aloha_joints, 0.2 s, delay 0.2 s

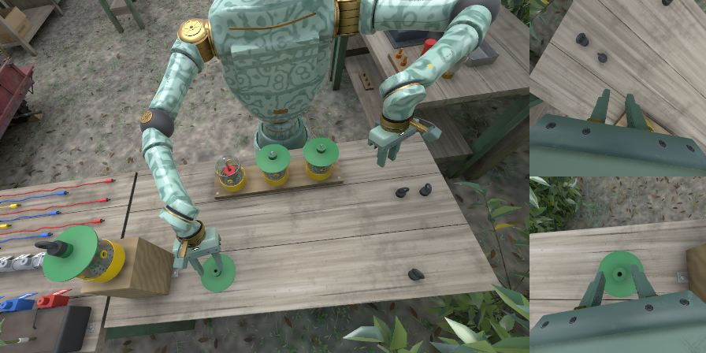R joints 86 29 -76 54 89 -71 -145, 732 -263 891, 46 8 -88, 17 -99 0, 46. L joints 120 51 -110 110 118 -97 -68, 511 265 986, 18 8 -98, 42 -91 0, 28. Torso joints 279. Base. Camera 870 -33 1581, -51 -7 -86, 8 99 -12
[2.097, 0.896, -1.916, 1.920, 2.064, -1.684, -1.192, 0.25, 1.493, 0.506, -1.333, 0.938, 1.549, -1.247, -2.524, 0.42, 0.279, 0.000, 0.000, 0.000]

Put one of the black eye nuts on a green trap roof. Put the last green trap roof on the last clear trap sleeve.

[2.088, 0.895, -1.957, 1.780, 2.121, -1.698, -1.045, 0.25, 1.493, 0.504, -1.335, 0.938, 1.546, -1.246, -2.520, 0.42, 0.279, 0.000, 0.000, 0.000]
